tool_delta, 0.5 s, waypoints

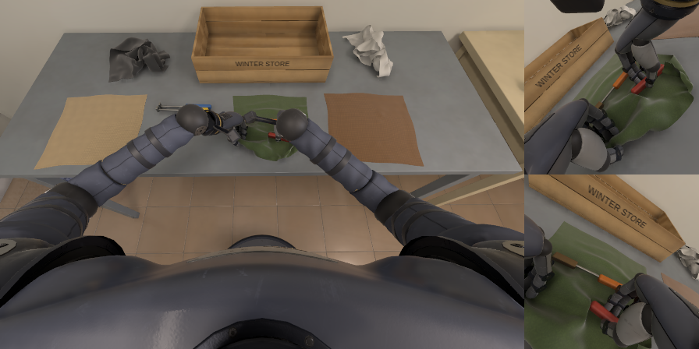R 56 579 404, -9 100 1, 18 1 98, 11, tips 15 33 124, 21 59 125, 4 58 125, -13 56 122, -28 56 109. L -76 580 388, 12 99 -5, -50 2 -86, 15, tips 15 -32 125, 21 -62 126, 4 -62 126, -12 -60 122, -27 -63 109. Base. Head 0 66. Camera 598, 0 91 41, 100 0 0

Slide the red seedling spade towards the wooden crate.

R500500500500500500489t501517494i499490496m500497499r500496499l500499500 L500500500500500500485t500490500i500511500m500511500r500510500l500508500 B500500500
